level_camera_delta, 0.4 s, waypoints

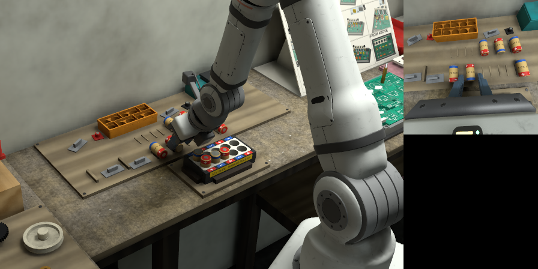R -8 818 1170, -36 82 45, 79 0 62, 32. Camera 848, 3 56 83, 100 -5 0

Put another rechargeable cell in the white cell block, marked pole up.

R500512500
